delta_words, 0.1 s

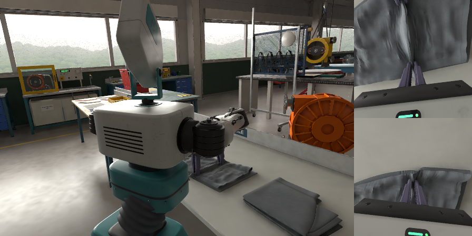R 226 597 1205, 12 99 7, 57 -1 -82, 11. L 73 599 1098, 1 100 0, 57 0 -82, 10. Base. Camera 1417, -1 25 97, 100 5 0

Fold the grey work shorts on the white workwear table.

R up 14 close 5 L up 14 tipaway 0 close 5 B500500500
